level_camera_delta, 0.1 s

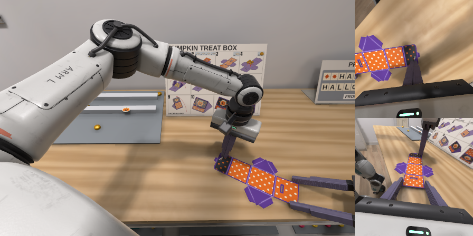R 345 482 201, -73 53 44, 52 0 86, 75. L 167 480 336, 0 100 0, -87 0 50, 0. Base. Head 31 43. Camera 500, 0 68 73, 100 0 0

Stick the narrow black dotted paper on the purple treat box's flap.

R500500500500500500495 L499503500500500500515 B500500500 E500500
